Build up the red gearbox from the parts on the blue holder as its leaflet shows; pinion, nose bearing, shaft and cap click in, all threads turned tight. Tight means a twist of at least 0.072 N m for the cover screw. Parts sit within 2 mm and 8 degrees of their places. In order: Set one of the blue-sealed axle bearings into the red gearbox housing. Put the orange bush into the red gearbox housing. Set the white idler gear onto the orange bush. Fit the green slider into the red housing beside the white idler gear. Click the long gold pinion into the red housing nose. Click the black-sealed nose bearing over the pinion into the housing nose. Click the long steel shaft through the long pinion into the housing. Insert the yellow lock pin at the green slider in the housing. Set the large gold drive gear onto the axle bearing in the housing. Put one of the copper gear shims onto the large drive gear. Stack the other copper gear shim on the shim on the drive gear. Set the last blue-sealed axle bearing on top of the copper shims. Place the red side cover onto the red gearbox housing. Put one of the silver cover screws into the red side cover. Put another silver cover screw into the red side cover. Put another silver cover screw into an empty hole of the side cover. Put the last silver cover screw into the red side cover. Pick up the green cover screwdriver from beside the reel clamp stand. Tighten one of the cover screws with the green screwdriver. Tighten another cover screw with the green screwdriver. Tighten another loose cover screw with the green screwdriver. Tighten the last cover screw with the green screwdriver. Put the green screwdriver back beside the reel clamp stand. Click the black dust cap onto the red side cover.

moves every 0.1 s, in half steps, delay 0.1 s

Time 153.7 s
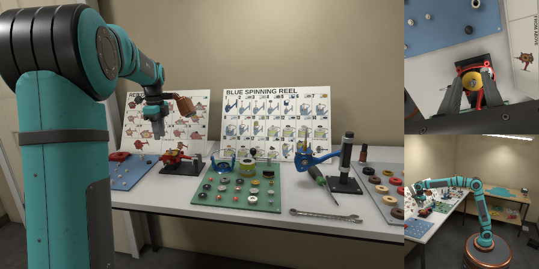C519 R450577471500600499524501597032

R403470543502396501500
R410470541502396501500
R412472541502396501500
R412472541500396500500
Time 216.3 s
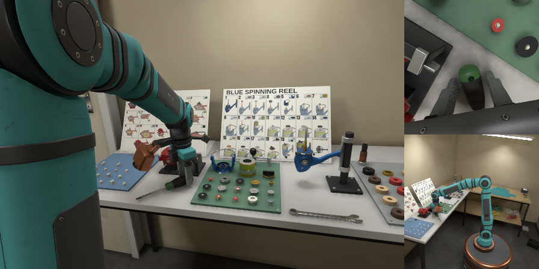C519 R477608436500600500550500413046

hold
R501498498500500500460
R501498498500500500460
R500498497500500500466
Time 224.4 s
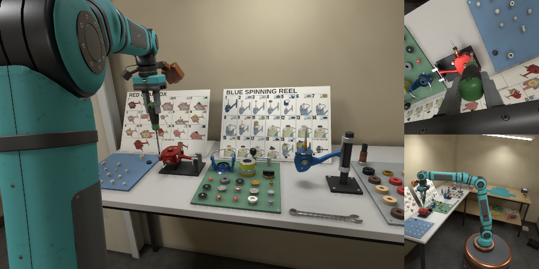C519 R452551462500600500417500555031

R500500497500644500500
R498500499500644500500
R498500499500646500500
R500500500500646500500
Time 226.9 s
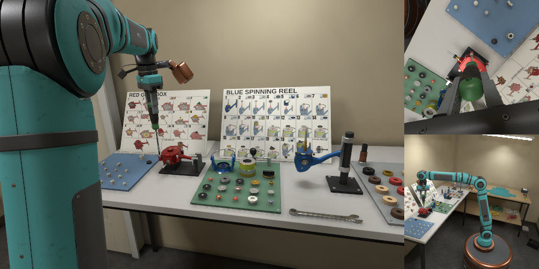C519 R451550462500600500435500576031

R502496497502354501500
R502496497500354500500
R500496497500354500500
R500496497500356500500
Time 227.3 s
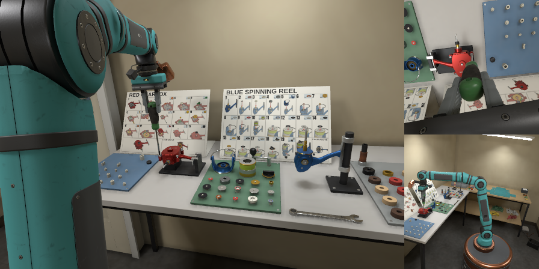C519 R451550462500600500400500506031

R501496498500356500500
R502496497500356500500
R502498497500354500500
R501498498499354502500
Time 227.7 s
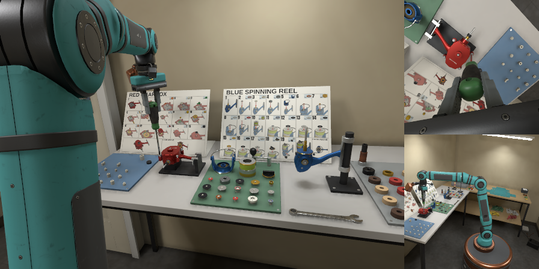C519 R451550462501600500426501433031

R501498498499354502500
R501496498499354502500
R501496498500354500500
R501496498500354500500
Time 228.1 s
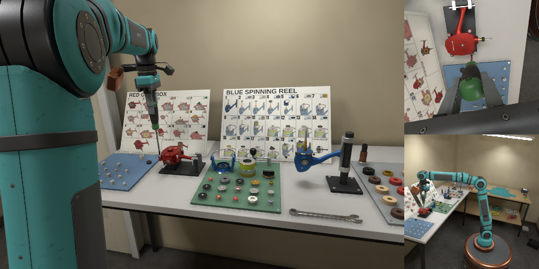C519 R451551462500600500498500400031

R501498498500358500500
R501500498500392500500
R501504498
R500504497500506500500
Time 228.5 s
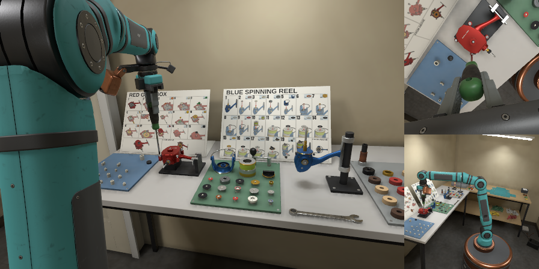C519 R451551462500600500567500426031

R500504497501570498500
R500500497501614498500
R502500497502636501500
R502500497502642501500
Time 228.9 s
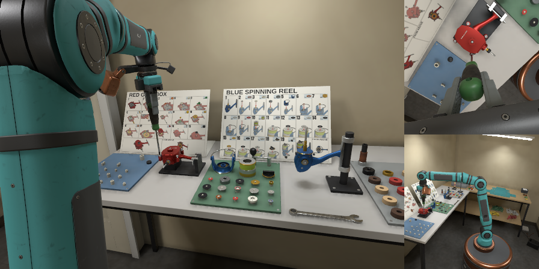C519 R451551462500600500551500414031

R502500497502646501500
R501500498500646500500
R501500498500648500500
R501500498502648501500
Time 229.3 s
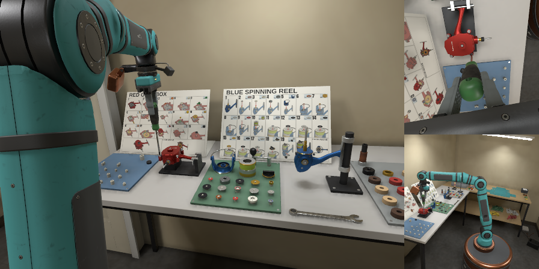C519 R451551462500600500476500403031

R501500496502648501500
R501500496502648501500
R500500497500648500500
R500500497500648500500
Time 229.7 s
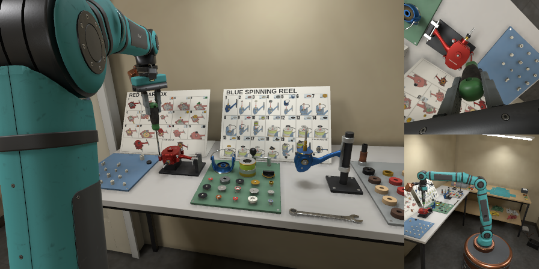C519 R452551462500600500413500451031

R500500497500646500500
R500500497500646500500
R500500497500648500500
R500500497500648500500
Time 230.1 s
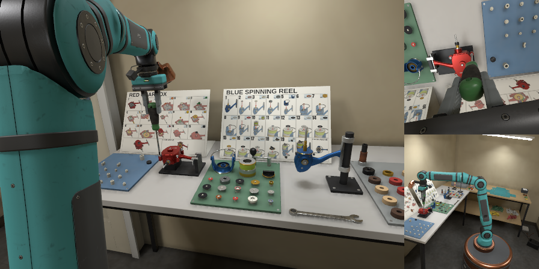C519 R452551462500600500404500528031

R500500497500648500500
R500500497502648501500
R500500497502648501500
R498500499502648501500
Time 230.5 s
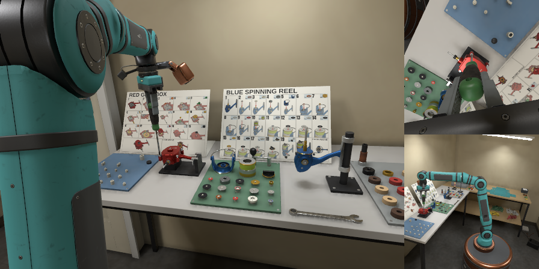C519 R451551462500600500454500589031

R500500500500646500500
R500500500500646500500
R501500498502646501500
R501500498502620501500
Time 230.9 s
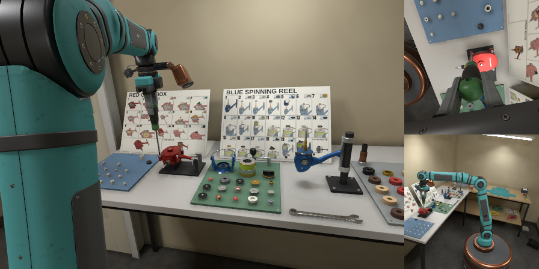C519 R451551462501600500532500595031

R501500498502578501500
hold
hold
hold
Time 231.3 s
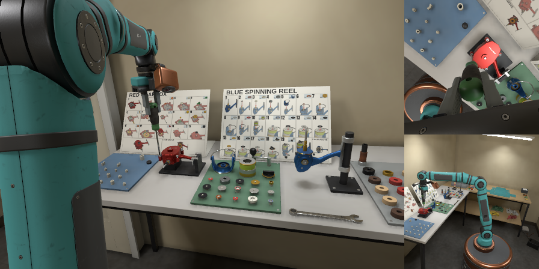C519 R451551462500600500573500568031

hold
hold
R501496498
R501492498502492501500
R501492498502456501500
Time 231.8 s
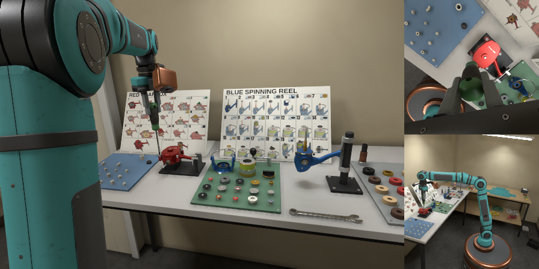C519 R451551462500600500576500565031

R500492497502412501500
R500494497503380500500
R501496496501364498500
R502496497501358498500
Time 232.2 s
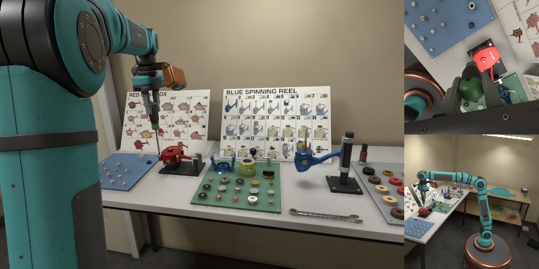C519 R451551462500600500547500588031

R501496498500356500500
R501496498500354500500
R501496498500354500500
R502496497502354501500
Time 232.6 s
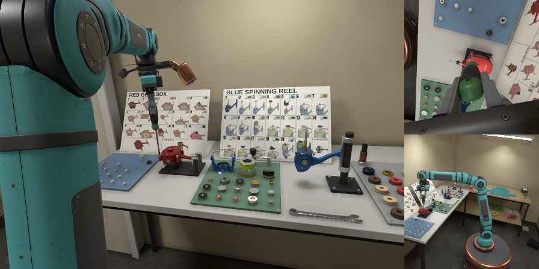C519 R451551462500600500480500598031

R502496497502354501500
R502498497502356501500
R500498497502356501500
R500498497500354500500
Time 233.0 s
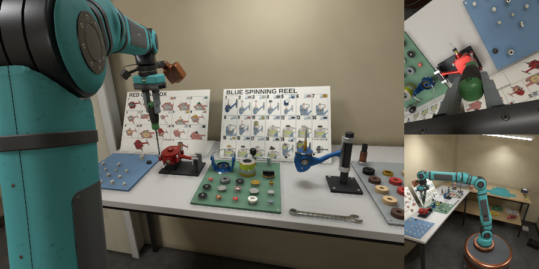C519 R451551462500600500411500545031

R501496498500354500500
R502496497500354500500
R502496497502354501500
R502496497502354501500
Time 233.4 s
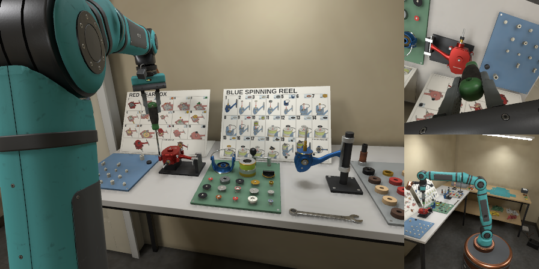C519 R451551462501600500406500467031

R501496498500354500500
R501496498500356500500
R501498498498356499500
R501498498500354500500
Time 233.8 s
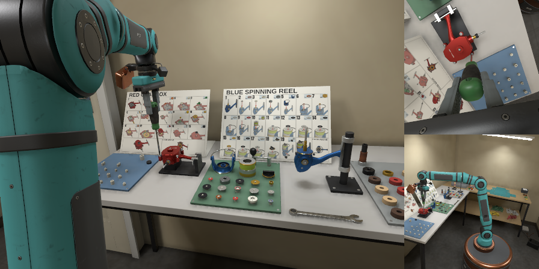C519 R451551462500600501459501409031

R501498498500354500500
R501496498500354500500
R501498498498358499500
R500500497500390500500
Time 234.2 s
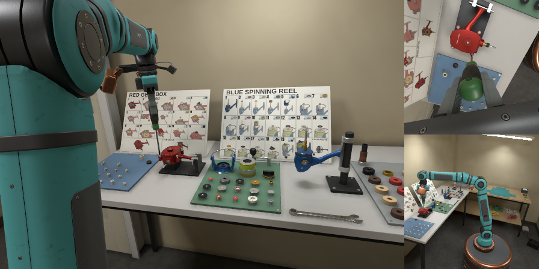C519 R451551462500600501537501407031

R500504497500438500500
R500504497500508500500
R501502498500570500500
R501500498500612500500
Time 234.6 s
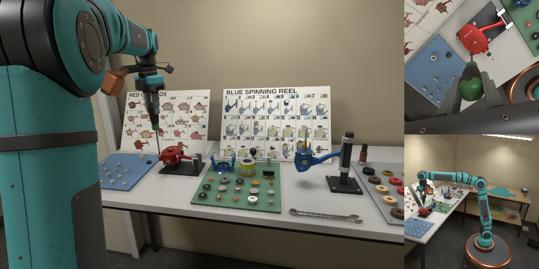C519 R451551462500600500572500431031

R502500497502634501500
R502500497502642501500
R502500497502646501500
R501500498502648501500
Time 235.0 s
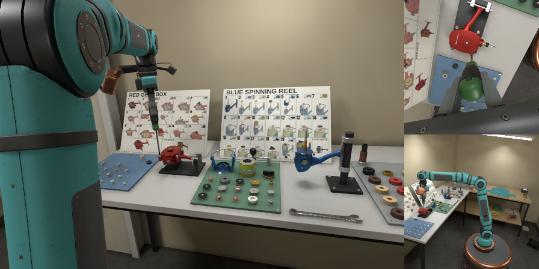C519 R451551462500600500515500401031

R501500498500648500500
R500500497500648500500
R500500497502646501500
R501500496502646501500
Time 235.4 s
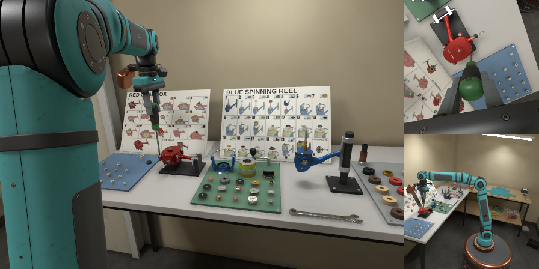C519 R451551462500600500439500421031

R500500497502648501500
R500500497502648501500
R500500497500648500500
R500500497500646500500
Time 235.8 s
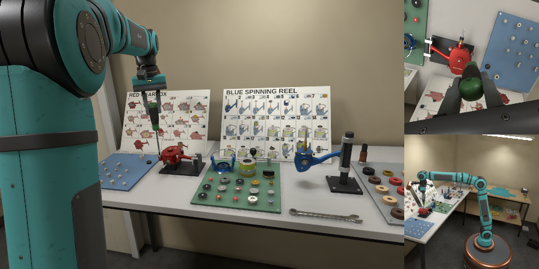C519 R452551462500600500401500489031

R500500497500646500500
R500500497502648501500
R500500497502648501500
R501500498502648501500
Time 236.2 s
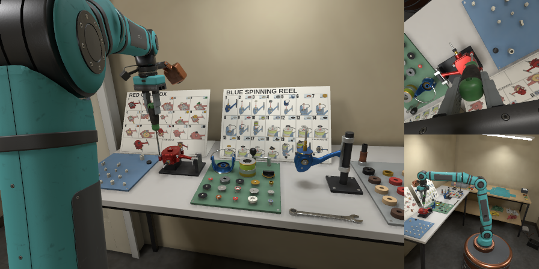C519 R451551462500600500423500564031

R500500500500646500500
R500500500500646500500
R500500500500648500500
R501500498502648501500
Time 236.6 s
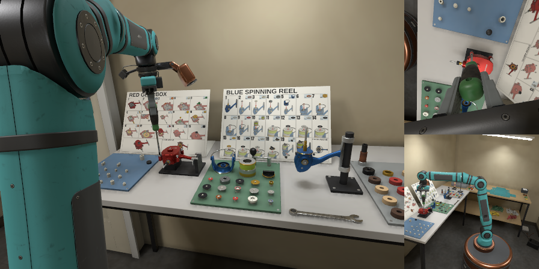C519 R451551462500600500492500600031

R501500498502648501500
R501500498502620501500
R501500498502576501500
hold
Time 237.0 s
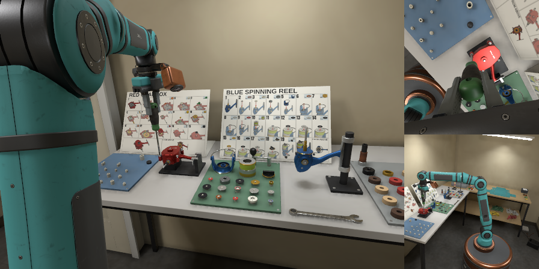C519 R451551462500600500559500581031

hold
hold
hold
hold
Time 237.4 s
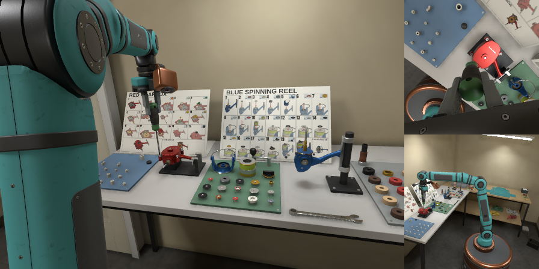C519 R451551462500600500576500566031

R501496498
R501492498502494501500
R501492498502456501500
R500492497501412498500
R500494497503378500500
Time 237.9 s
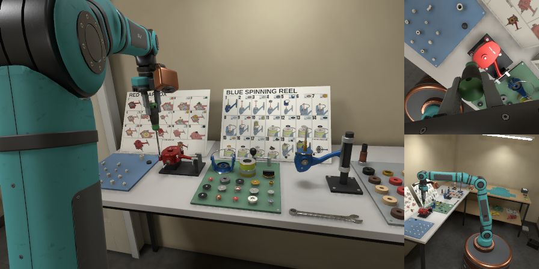C519 R451551462500600500572500570031

R500496497501364498500
R501496498500358500500
R501496498500356500500
R501496498500356500500
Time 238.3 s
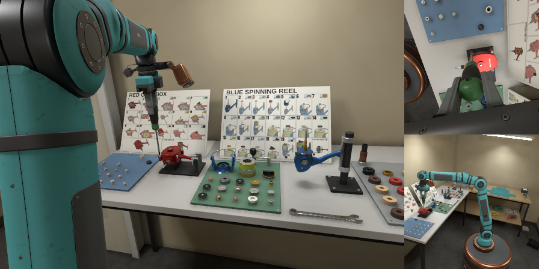C519 R451551462500600500510500599031

R502496497503356500500
R501496496503354500500
R501496496502354501500
R502496497500354500500
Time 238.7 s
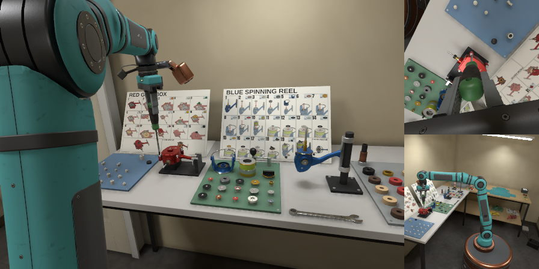C519 R451551462500600500436500576031

R501498498500354500500
R501498498500354500500
R501496498502354501500
R502496497502354501500
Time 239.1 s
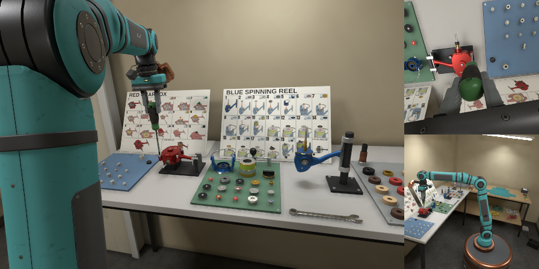C519 R451551462500600500400500506031

R502496497500356500500
R502498497500356500500
R501498498500354500500
R501498498500354500500
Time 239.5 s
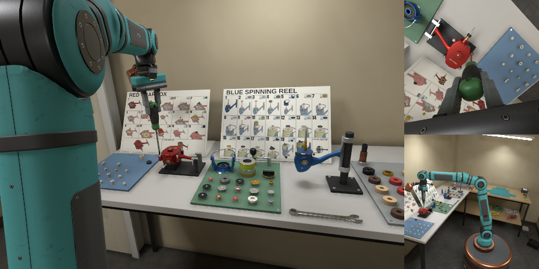C519 R451551462500600501426501433031

R501496498500354500500
R501496498500354500500
R501496498500354500500
R501496498500354500500
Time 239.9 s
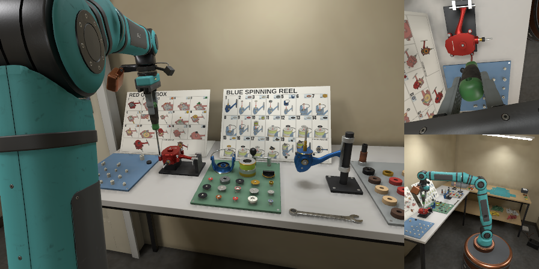C519 R451551462500600501498501400031

R500498497498358499500
R500500497498392499500
R500504497
R501504498500508500500
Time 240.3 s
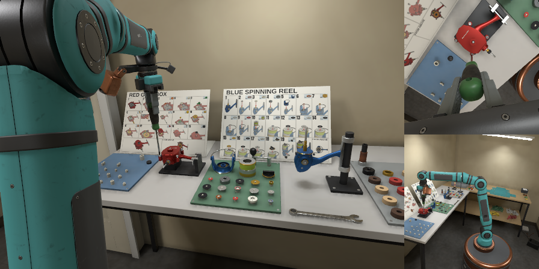C519 R451551462500600500567500426031

R501502498502570501500
R501500498502614501500
R502500497502634501500
R501500498502642501500
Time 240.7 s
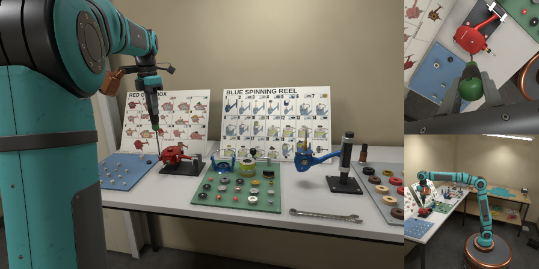C519 R451551462500600500551500414031

R502500497502646501500
R501500498502646501500
R500500497502648501500
R500500497502648501500
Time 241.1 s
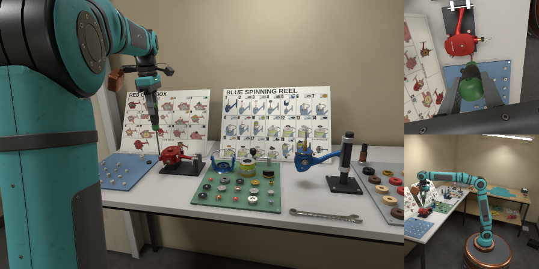C519 R451551462500600500475500403031

R500500497502648501500
R500500497502648501500
R500500497502646501500
R500500497502646501500
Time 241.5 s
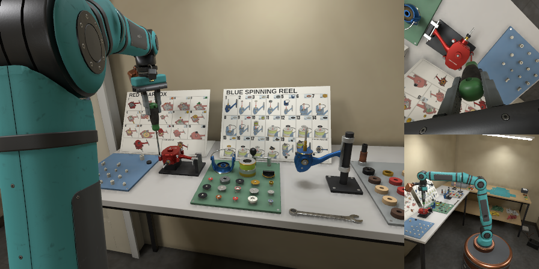C519 R451551462500600500413500451031

R500500497502646501500
R501500498502648501500
R501500498502648501500
R501500498502648501500
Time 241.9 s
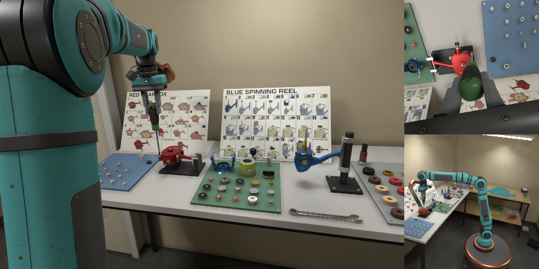C519 R451551462500600500404500528031

R498500499500648500500
R498500499500648500500
R498500499500648500500
R501500498502646501500
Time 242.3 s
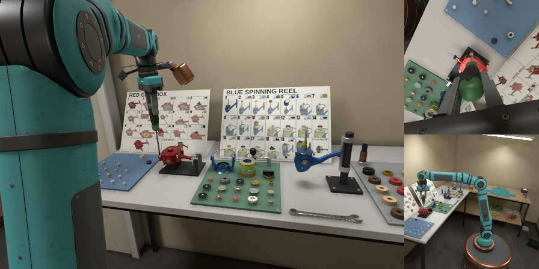C519 R451551462500600500454500589031

R501500498502646501500
R501500498502646501500
R500500500502648501500
R500500500502620501500
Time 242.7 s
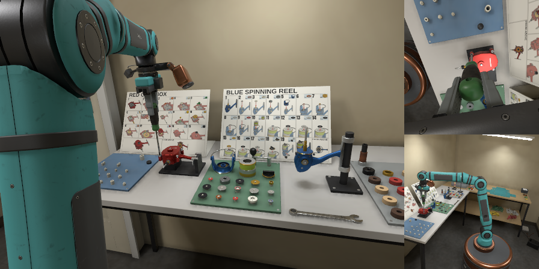C519 R451551462500600500532500595031

R501500498502576501500
R501500498
R501500498502514501500
hold
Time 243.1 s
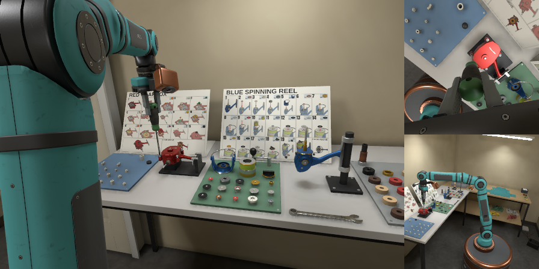C519 R451551462500600500574500567031

hold
hold
R501496498
R501492498502494501500
R501492498502456501500
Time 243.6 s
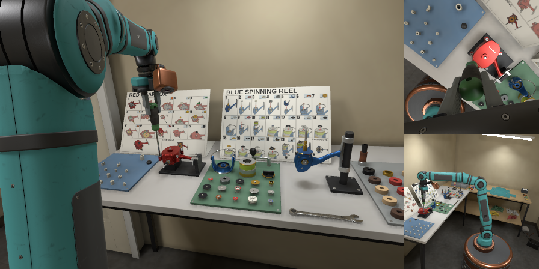C519 R451551462500600500576500565031

R501492498503414500500
R500494497503380500500
R500496497501364498500
R500496497501358498500
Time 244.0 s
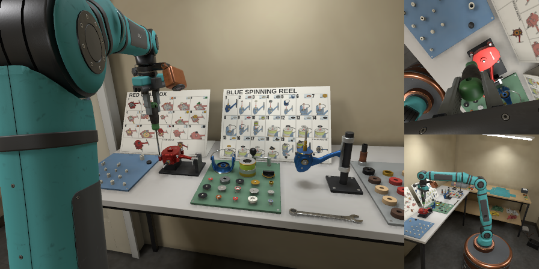C519 R451551462500600500547500588031

R501496498501356498500
R502496497500354500500
R502496497500354500500
R502498497500354500500
